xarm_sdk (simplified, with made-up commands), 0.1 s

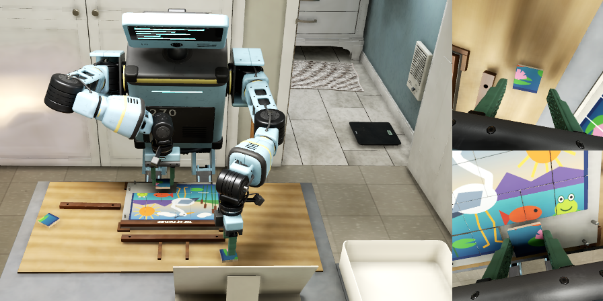R 366 -43 59, 0 0 -100, 3 -100 0, 47. L 672 159 62, 0 0 -100, 99 13 0, 63. Base. Camera 1920 44 1173, -84 6 -54, 5 100 4
right.set_servo_cartesian([365.9, -43.4, 59.3, 179.8, 0.0, 1.5])
right.set_gripper_position(362)
left.set_servo_cartesian([671.9, 159.1, 62.1, -179.9, -0.1, 97.6])
left.set_gripper_position(486)
base.move(0.0, 0.0, 0.0)

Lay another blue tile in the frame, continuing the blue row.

right.set_servo_cartesian([363.5, -38.9, 58.0, 179.8, 0.0, -0.2])
right.set_gripper_position(331)
left.set_servo_cartesian([672.0, 159.4, 62.1, -180.0, -0.2, 97.6])
base.move(0.0, -0.1, 0.0)
